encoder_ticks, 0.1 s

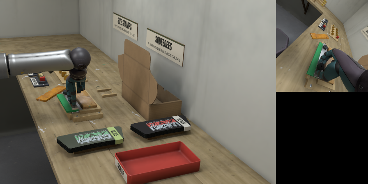R joints 45 84 89 57 -47 91 -88, 615 -69 64, 1 0 -100, -19 98 0, 29, tips 15 25 124, 23 69 126, 6 69 125, -10 40 66, -21 40 59. Torso joints 605. Base. Camera 676 -1388 631, 14 92 -37, 99 -13 4
2564,2999,3056,2698,1512,3082,1042,29,15,25,124,23,69,126,6,69,125,-10,40,66,-21,40,59,605,0,0,2048

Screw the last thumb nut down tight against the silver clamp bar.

2438,2998,3031,2530,1486,3292,757,29,15,25,124,24,68,125,6,69,125,-10,40,65,-21,40,59,605,0,0,2048
